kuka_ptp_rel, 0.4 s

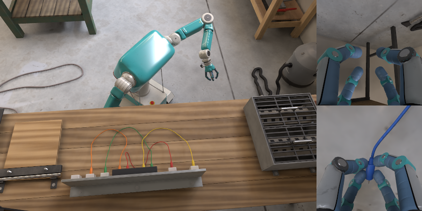R joints 13 52 -49 83 -148 38 -86, 224 -420 69, 0 0 -100, 62 -78 0, 14, tips 0 -11 122, 16 0 122, 0 16 122, -14 0 121. L joints 84 98 -67 139 -131 53 -156, 531 299 556, 64 -15 -76, -37 80 -47, 32, tips 0 23 123, 23 0 123, 0 -23 123, -23 0 123. Torso joints 29. Base. Camera 822 -817 2015, -29 39 -88, 79 62 1

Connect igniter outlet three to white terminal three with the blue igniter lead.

R: PTP_REL {A1 0.21, A2 0.00, A3 -0.08, A4 -0.16, A5 0.30, A6 -0.02, A7 -0.18}
R: GRIP(0.0)
L: PTP_REL {A1 0.00, A2 0.02, A3 0.03, A4 0.16, A5 -0.02, A6 0.14, A7 0.08}
L: GRIP(32.6)
SET_base({forward -4.0, left 5.6, turn_left -6.79})
